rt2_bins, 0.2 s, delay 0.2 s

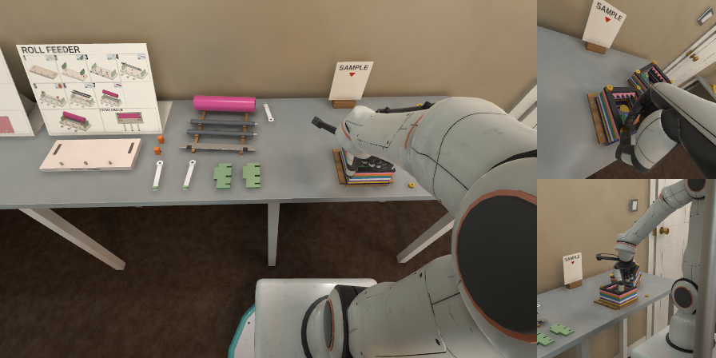R 489 -109 861, 0 -1 -100, 71 -70 0, 1, tips 24 50 155, 26 83 157, 9 61 105, -14 57 94, -31 55 85. Base. Head 0 54. Camera 13 156 1473, 58 0 -81, 0 -100 0

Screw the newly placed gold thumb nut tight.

0 127 129 128 129 128 63 255 128 129 128 128 127 128 128 128 127 128 128 127 128 128 127 128 128 128 128 128
